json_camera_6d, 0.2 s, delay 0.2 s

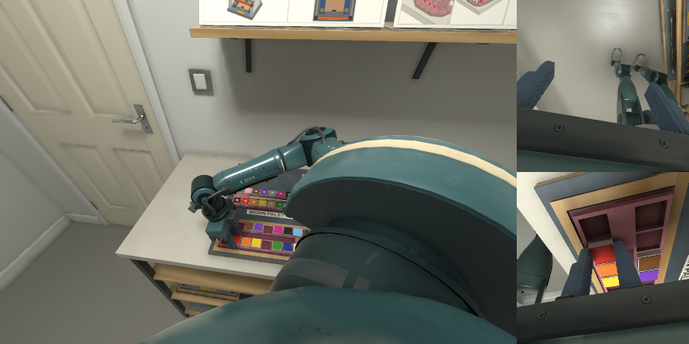R -75 204 603, 28 76 59, 14 -64 76, 27. L -466 281 32, 0 75 66, 62 -52 59, 110. Base. Head -52 41. Camera 590, 0 -75 -66
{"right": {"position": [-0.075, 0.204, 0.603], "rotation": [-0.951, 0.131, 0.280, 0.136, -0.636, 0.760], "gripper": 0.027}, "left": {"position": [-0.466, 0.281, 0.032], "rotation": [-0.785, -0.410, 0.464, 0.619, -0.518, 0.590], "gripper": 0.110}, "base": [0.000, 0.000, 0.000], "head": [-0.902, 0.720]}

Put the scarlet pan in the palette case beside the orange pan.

{"right": {"position": [-0.074, 0.205, 0.604], "rotation": [-0.955, 0.114, 0.273, 0.136, -0.651, 0.747], "gripper": 0.000}, "left": {"position": [-0.466, 0.281, 0.033], "rotation": [-0.785, -0.410, 0.464, 0.619, -0.518, 0.590], "gripper": 0.110}, "base": [0.000, 0.000, 0.000], "head": [-0.901, 0.721]}
